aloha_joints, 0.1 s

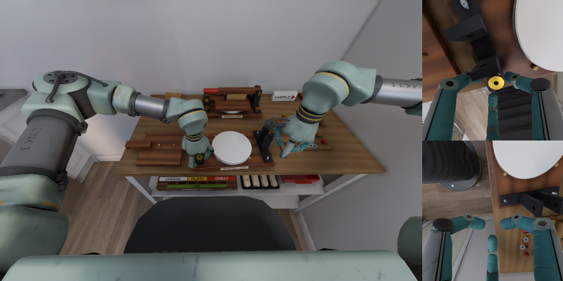R joints 108 57 -102 128 -114 104 -107, 384 -259 158, 0 0 -100, 81 -59 0, 29, tips 0 -22 132, 20 11 132, -19 11 132. L joints 95 21 -106 115 -121 90 -10, 419 49 60, 4 0 -100, 21 -98 0, 45, tips 0 33 147, 26 -15 146, -25 -14 146. Torso joints 383. Base. Camera 103 -2 553, 64 -1 -77, -1 -100 0
[1.657, 0.364, -1.845, 2.006, -2.115, 1.577, -0.180, 0.32, 0.000, 0.033, 0.147, 0.026, -0.015, 0.146, -0.025, -0.014, 0.146, 1.883, 0.999, -1.785, 2.234, -1.982, 1.819, -1.871, 0.20, 0.000, -0.022, 0.132, 0.020, 0.011, 0.132, -0.019, 0.011, 0.132, 0.383, 0.000, 0.000, 0.000]

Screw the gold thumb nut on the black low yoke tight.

[1.666, 0.376, -1.856, 2.048, -2.150, 1.571, -0.167, 0.32, 0.000, 0.031, 0.147, 0.026, -0.015, 0.146, -0.026, -0.015, 0.146, 1.883, 1.000, -1.785, 2.234, -1.982, 1.819, -1.872, 0.20, 0.000, -0.022, 0.132, 0.020, 0.012, 0.132, -0.020, 0.011, 0.132, 0.383, 0.000, 0.000, 0.000]
